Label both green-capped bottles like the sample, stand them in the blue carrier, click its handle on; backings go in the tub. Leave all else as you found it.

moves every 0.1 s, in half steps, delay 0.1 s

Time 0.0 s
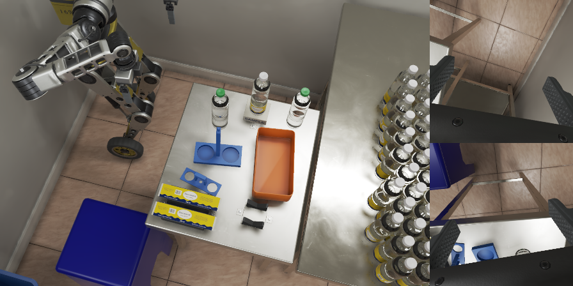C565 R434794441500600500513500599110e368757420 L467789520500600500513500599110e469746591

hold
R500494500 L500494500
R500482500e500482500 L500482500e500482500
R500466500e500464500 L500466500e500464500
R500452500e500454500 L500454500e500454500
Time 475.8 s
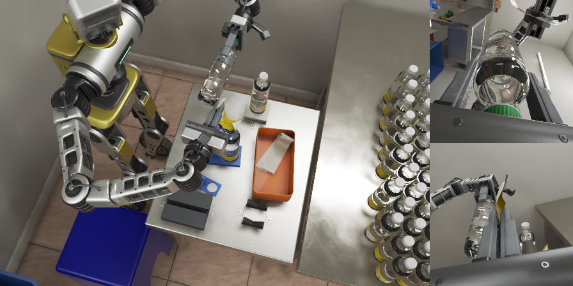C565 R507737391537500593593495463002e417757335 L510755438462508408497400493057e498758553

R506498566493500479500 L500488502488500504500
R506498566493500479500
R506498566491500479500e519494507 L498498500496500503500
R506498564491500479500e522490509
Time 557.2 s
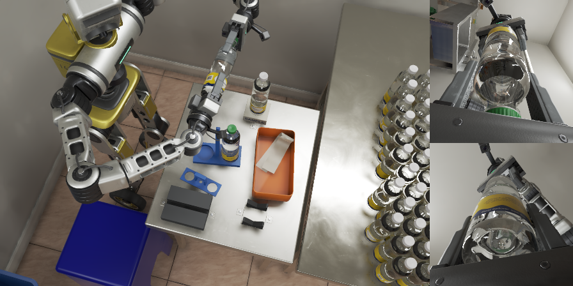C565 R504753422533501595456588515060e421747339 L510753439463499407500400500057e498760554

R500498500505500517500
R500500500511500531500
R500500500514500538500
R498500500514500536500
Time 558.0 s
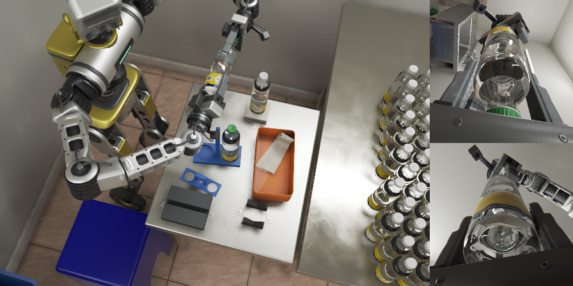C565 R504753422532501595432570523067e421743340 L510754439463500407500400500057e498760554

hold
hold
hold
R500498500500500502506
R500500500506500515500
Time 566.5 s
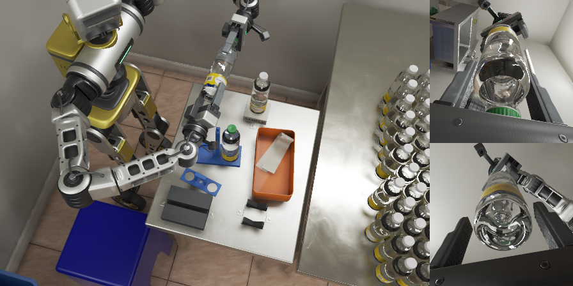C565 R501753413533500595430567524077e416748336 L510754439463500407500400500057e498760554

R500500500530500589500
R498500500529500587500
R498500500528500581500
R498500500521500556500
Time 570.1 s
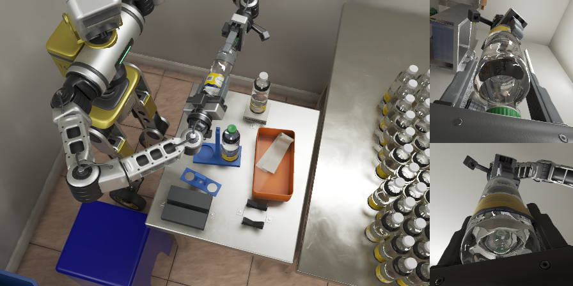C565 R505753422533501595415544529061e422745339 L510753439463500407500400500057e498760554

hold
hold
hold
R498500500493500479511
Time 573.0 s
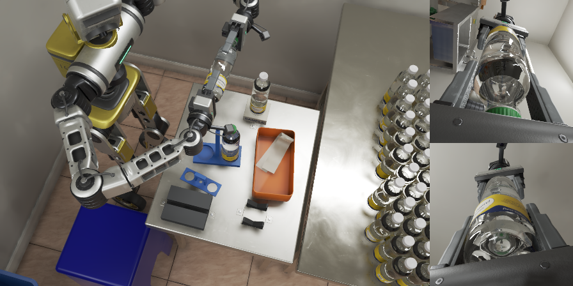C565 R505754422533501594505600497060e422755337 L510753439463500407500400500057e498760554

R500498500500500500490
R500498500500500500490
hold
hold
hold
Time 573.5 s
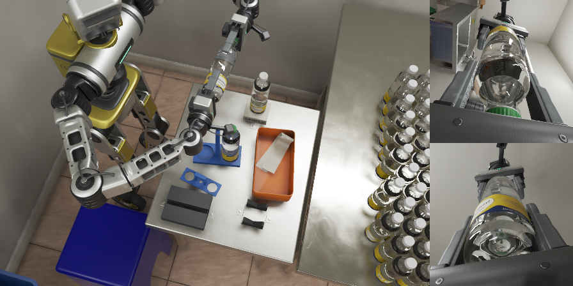C565 R505753422533502594504600497060e422755337 L510753439462499407500400501057e498760554

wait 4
R498498500499500492510
R498498500488500459500
R498498500477498429500
R500502500481500444500
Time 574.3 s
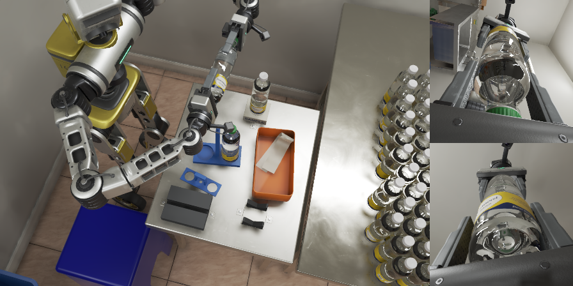C565 R504753422533501595531594488070e422758337 L510754439463500407500400500057e498760554

hold
R500500500
R500500500500500500460
R500500500500500500460
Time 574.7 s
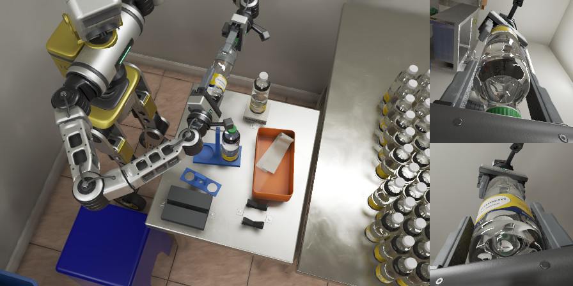C565 R505754422533501594540590485060e422759337 L510753439462500407500400500057e498760554

R498498502500500500490
R498496502500498500490
R498498502500498500490
hold
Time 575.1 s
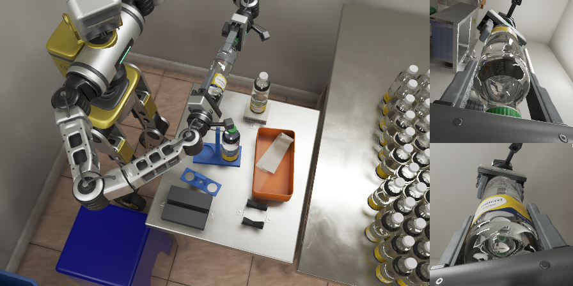C565 R505753422533501594540591485060e423759337 L510753439463500407500400501057e498760554

hold
R498498500
R498498500499500492510
R498498500488500459500
R498498502475498429500
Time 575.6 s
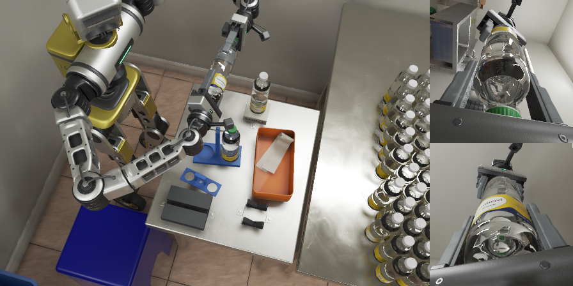C565 R505753422533501594541590484063e422759337 L510753439462499407499400501057e498760554

R500500500482498446500e502512500
hold
R500500500499500496500
R500502500500500500460
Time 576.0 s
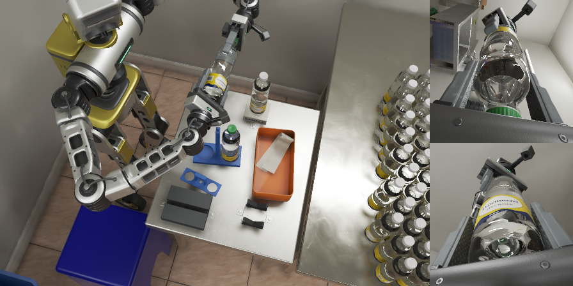C565 R504753422533501595569568476070e423761337 L510753439463500407500400500057e498759554

R500500500500500500460
R500500500500500502460
R498498500500500500490
R498498500500500500490
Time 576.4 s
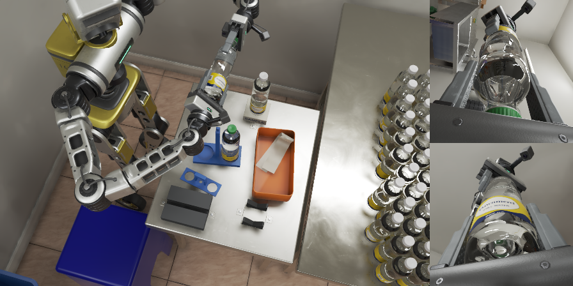C565 R505753422533501594569568475061e423761337 L510753439462500408500400500057e498760554

R498500500500500500490
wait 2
R498498500497500494510
R498498500486498460509
R500500500475498431500
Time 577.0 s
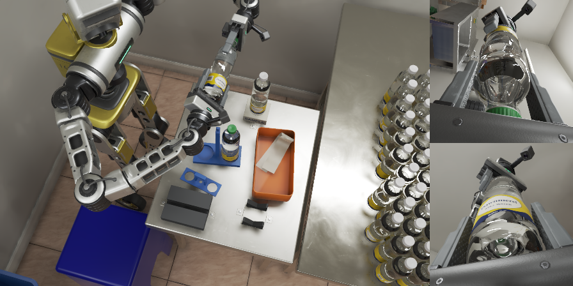C565 R504753422533501594573564474071e423762337 L510754439463500407500400500057e498760554

R500500500482500446500
R500500500
hold
R500500500500500500460
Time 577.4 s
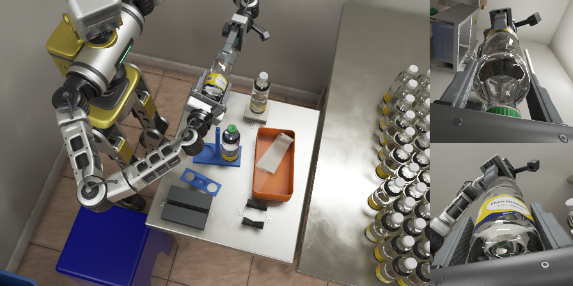C565 R504753422533501595588536469070e423765337 L510754439463500407500400500057e498760554

R500500500500500500460
R498500502500500500490
R498500502500500500490
R498500502500498500490
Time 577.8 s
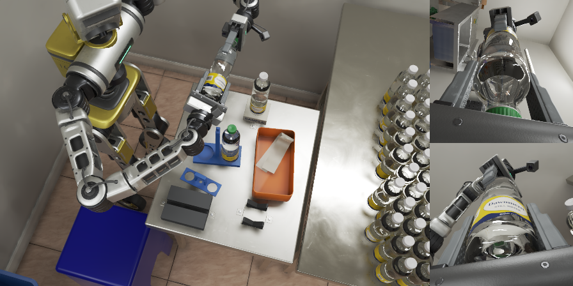C565 R505753422533501594588536469062e423765337 L510753439462500407500400500057e498760554

hold
hold
hold
R498498500500500498516
R498498500493500483500
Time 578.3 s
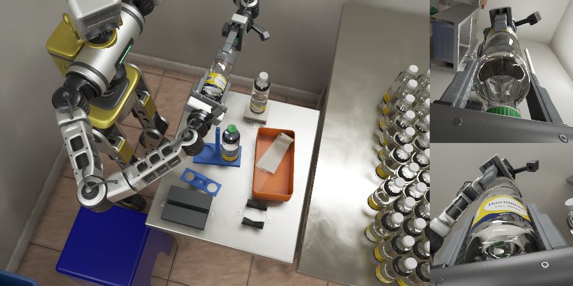C565 R505753422533501594588536469062e423765337 L510754439462500407500400500057e498760554

R498500500487498468516
R500502500485498456500
R502500500485500454500
R500500500489500469500
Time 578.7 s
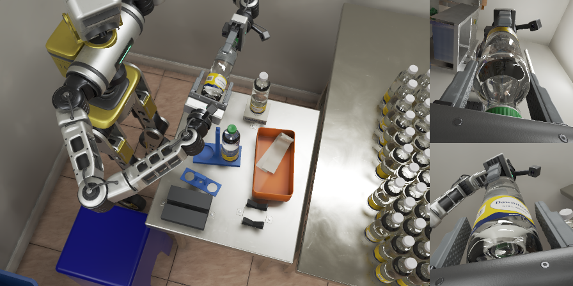C565 R504753422532500595594509468080e424768337 L510754439463500407500400500057e498760554

hold
hold
hold
hold
R494500487
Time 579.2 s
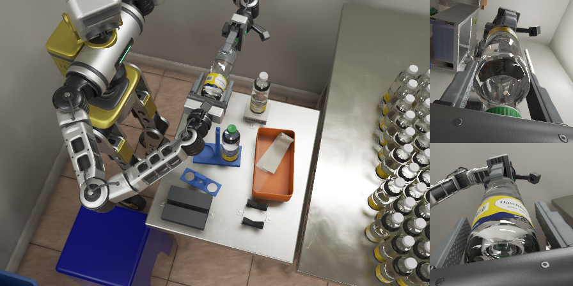C565 R504753422532501595595500468080e424769337 L510753439463500407500400500057e498759554

R489498469e478492491
R483498452
R478498439
R476500433
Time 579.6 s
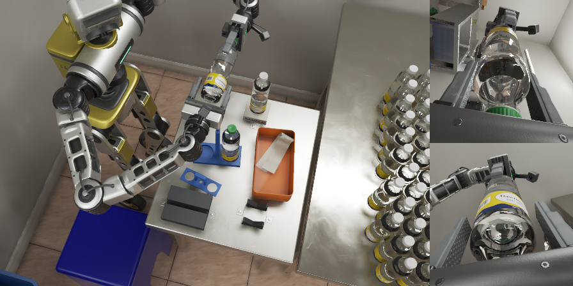C565 R502753415533501595595500467080e417768335 L510754439463500407500400500057e498760554

R476500437 L498498500
R482500448 L496506499504500499500
R486500462500500500470 L496514499512498496500
R492502477501504506500 L493520497521496491500
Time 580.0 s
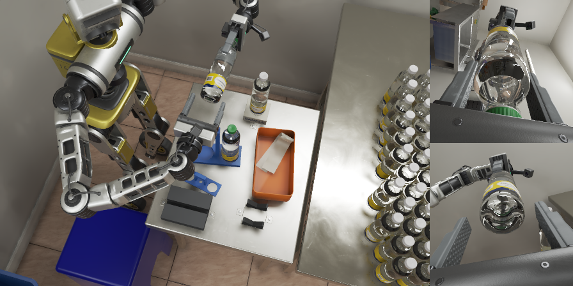C565 R498753403533501594594500467080e412769333 L509754439463502407500400498057e498760554

R496504484502508514500 L491528497527494490500
R496506484504512524500 L490530498529494490500
R495508479505518530500 L490532500529494490500
R494510477505520534500 L490530500529494490500
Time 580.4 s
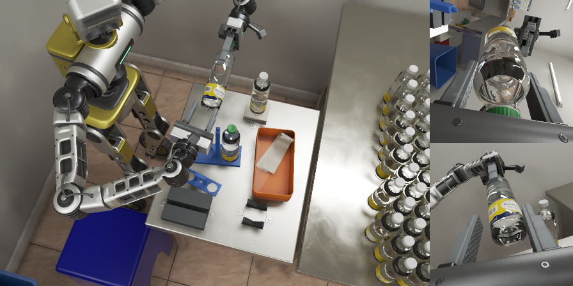C565 R497754398539503592591513461050e405767332 L508761438468527409492404474057e496751554

R494510477505518534500 L490530500529494490500
R494510477505518534500 L492530499529494490500
R494512475505520534500 L492530501529494492500
R494512475505520534500 L490528502531494491500
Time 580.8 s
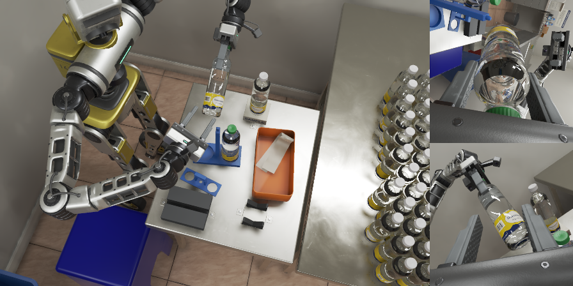C565 R496756393549510587580534451050e399765332 L506768438475548416486412454057e496745552

R494512475505518532500 L490528502531496491500
R492512477505518532500 L490530502531496491500e497448468
R492512477505520534500 L492530503529494494500e495446464
R492512475505520534500 L490528503531494493500e496450460
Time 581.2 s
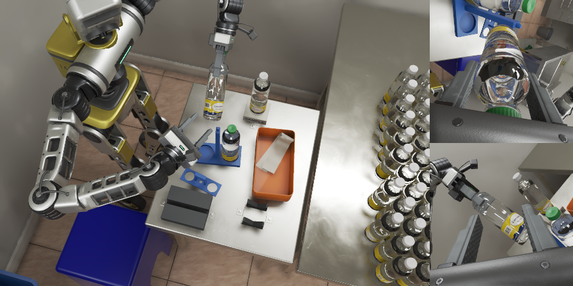C565 R494759388557520579562553442050e393763332 L504775438482570430483428433057e495735546

R492512475505518534500 L490528503531494493500e497456454
R492512475505518534500 L492526503531494493500e496460450
R492512475505520534500 L492526499531494493500e495460442
R490512475505518534500 L487528480529494494500e498458421
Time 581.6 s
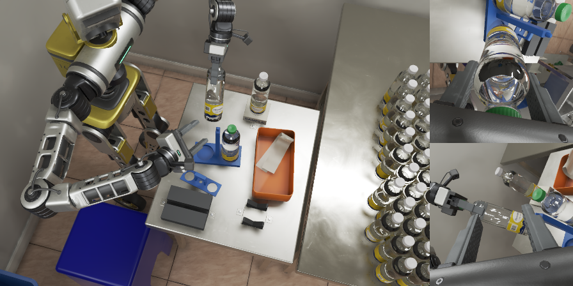C565 R493762382562532572538568437050e389760332 L502782439489586450483449416057e494724537

R490512475505518534500 L481530456527494494500e498460397
R492514475505520534500 L478530433527494494500e497468375
R490514475505520534500 L475530419526494496500
R488512476505518534500 L473532413524496496500
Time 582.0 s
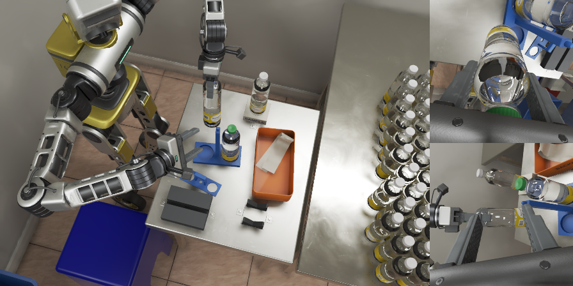C565 R491765376561547563506577436050e388759333 L498790428496596473486473405057e494715508

R490512475505518534500 L473532413524496496500
R490512477505518534500 L475530415526496496500
R488512477505520534500 L477530418524496496500
R488512476505520534500 L489530439516496502500
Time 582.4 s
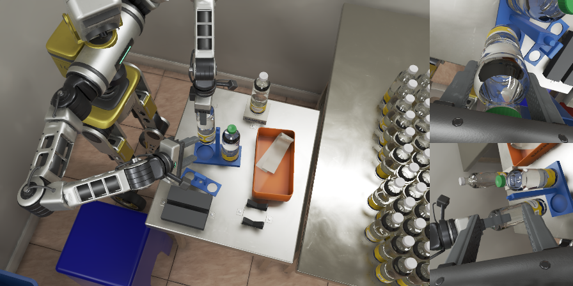C565 R489767371557558558482578440050e389757333 L494796412498600491488490401057e491718485

R488510477505518532500 L501530465509498507500
R491508483504514526500e506486501 L512524486503500508500
R494506489503510518500 L512518496501500506500
R495502495502506510500 L508506501
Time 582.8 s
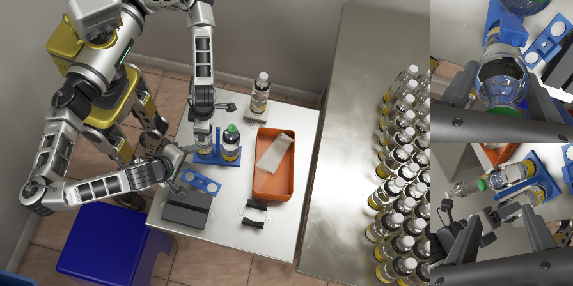C565 R486770366549569553455572447050e391755333 L493804403494600500490499401057e490727471

L502500502502500500500
hold
R500500500
hold
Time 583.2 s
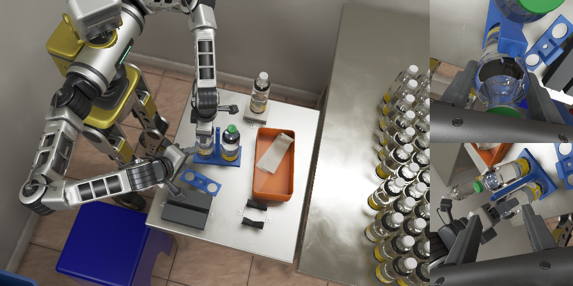C565 R486770366548570552452571448050e391754333 L494805403494600501490500401057e490728471

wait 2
L500500500
L498508500
L498514500
L498514500
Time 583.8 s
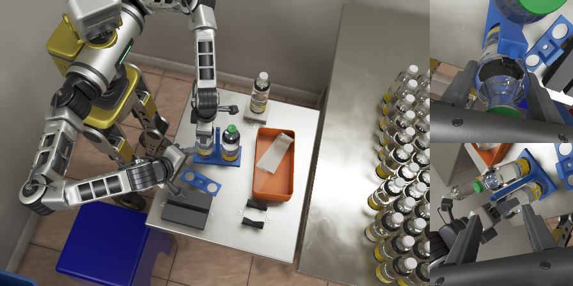C565 R486770366548570552452571448050e391755333 L493807403494600501490500401057e490728470

L500512500
L500512500
L500512500
L498510500
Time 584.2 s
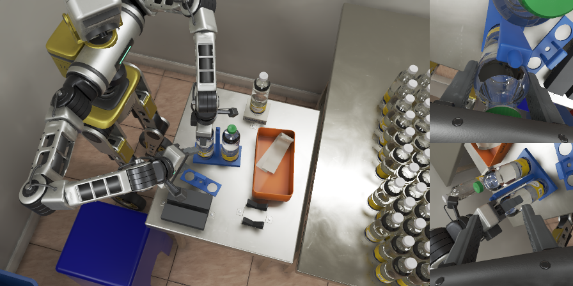C565 R486770366548570552452571448050e391755333 L494810403494600501490500401057e491729470

L498506500e510514500
L500504500e512516502
hold
hold
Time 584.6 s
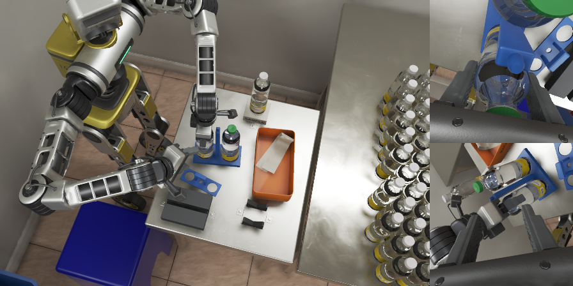C565 R486770366548570552452571448050e391755333 L493811403494600501490500401057e492732470

hold
R500500500 L500498500
hold
hold
hold
L500496500
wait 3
L500496500500500500517
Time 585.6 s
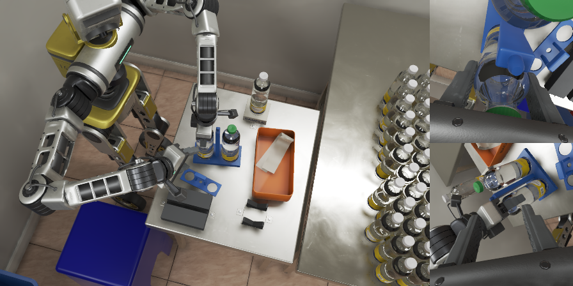C565 R486770366548570552452571448050e391755333 L493811403494600501490500401057e492732470

L500500500
hold
hold
hold
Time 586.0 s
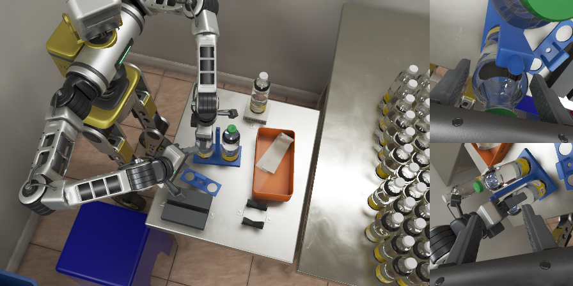C565 R486770366548570552452571448050e391755333 L493811403494600501490500401074e492732470

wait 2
L500490500
R500500500500500500490 L500472500
R500506502496498503500 L500444500
R501514504491496507500 L500420500
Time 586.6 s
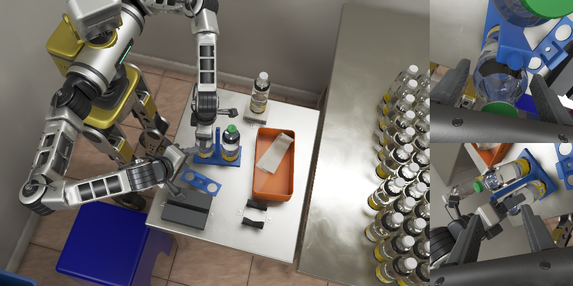C565 R486770366548571552452571448040e392754333 L493807403494600501490500401074e492729471

R503526506484494513500 L501406504
R505536507476492516500 L501404508500500500476
R505542509472490518500 L500410526
R505542509470488519500 L504420552
